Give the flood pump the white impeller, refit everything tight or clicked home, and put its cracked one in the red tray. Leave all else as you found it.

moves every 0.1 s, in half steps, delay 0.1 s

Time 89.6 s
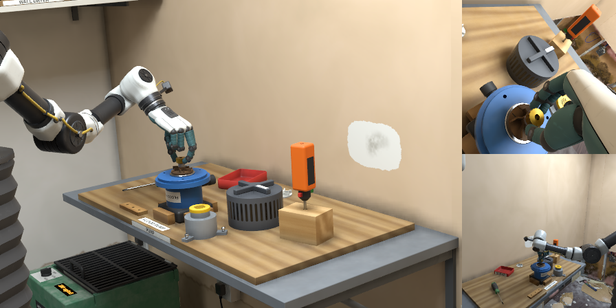C514 R460617732500600500589500454020t515529625i524564626m507565625r490541566l479539559e395588675

R495498496500386500500t500508497i499497498m500496498r500500498l500500498
R497498497500382500500t500512496i499493498m500493498r500500497
R498496499500378500500i499492498l501500497
R498496499501378498500t499511497r500500497
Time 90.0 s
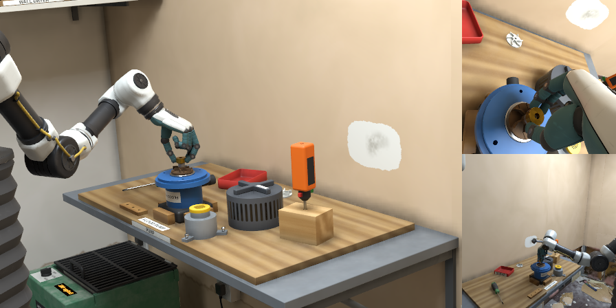C514 R460617731499600500596501528017t517532624i524564625m506564625r490541563l479539558e395599661

R496496498503378499500r500500497l501501498
R496496498502378501500l500500498
R498496499502380501500r500500497l500500498
R498496499502380501500
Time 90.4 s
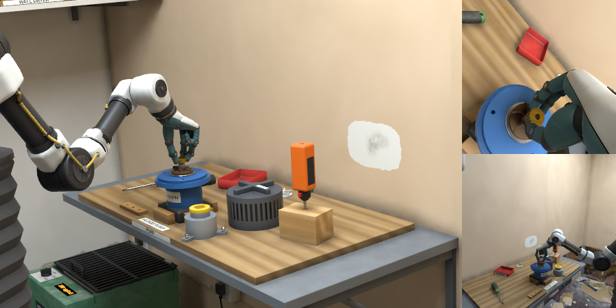C514 R460617731500600499543501590017t515531624i524563625m506564625r490540560l479540555e410600650

R496496498502380501500r500501497l500501498
R496494498502380501500
R498494499501382503500
R498494499501388503500r499501498l500501498
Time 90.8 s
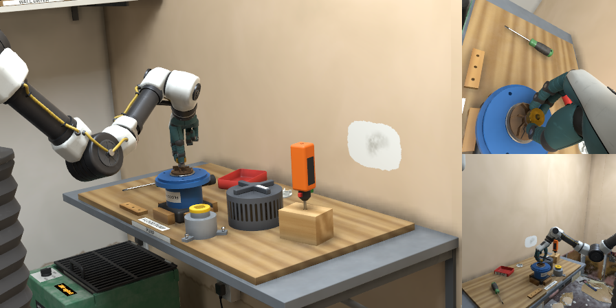C514 R460617731501600500463501593017t515531624i524562625m506564625r490541558l479540553e424589653

R497494501502406501500
R496494500502422501500
R496494498500434500500
R496492498500448500500
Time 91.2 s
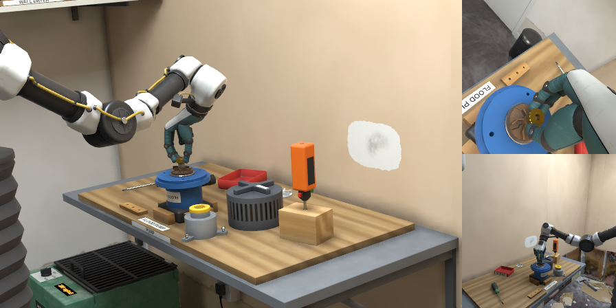C514 R460617731500600500419500559017t515531624i524562625m506564625r490542556l478541551e427577664

R496488500501472498500
R496486498501490498500
hold
hold
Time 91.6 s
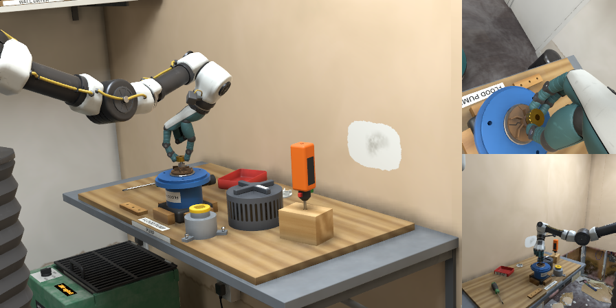C514 R460616731500600500407500537017t515531624i524562625m506564625r490542556l478541551e427568671

hold
R496496498
hold
hold
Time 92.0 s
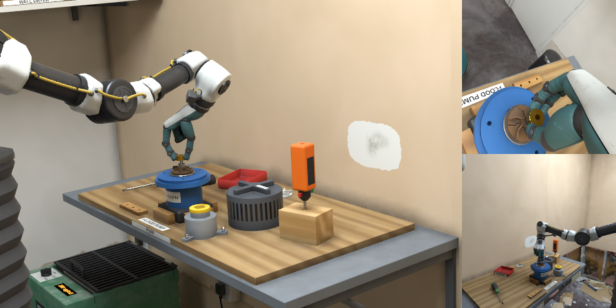C514 R460616731500600500407500537017t515531624i524562625m506564625r490542556l478541551e427568671

hold
Rt502513496r500501500
hold
R497494497
hold
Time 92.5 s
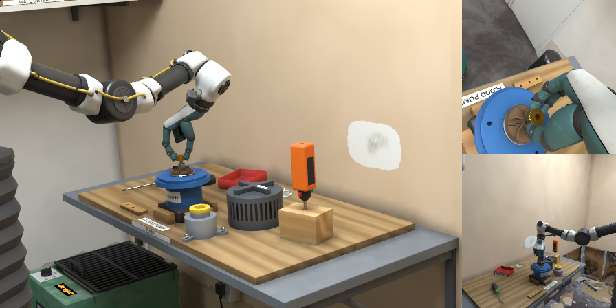C514 R460616731500600500407500538017t515531624i524562625m506564625r490543556l478541551e427568671

R497496497
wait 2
R495484498
R492476494500502500500
R485482484500514500500
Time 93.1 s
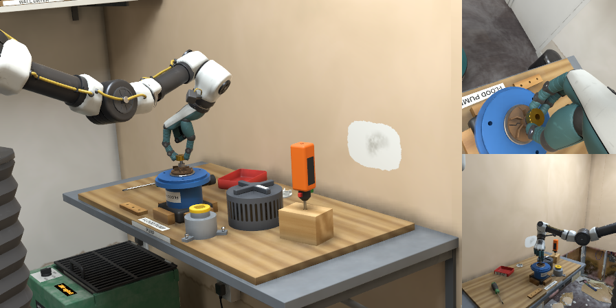C514 R460614731500600500407500538017t515531624i524562625m506564625r490543556l478541551e427569670

R477496474500526500500
R469504466500534500500
R465506462500538500500
R466514465499536502500
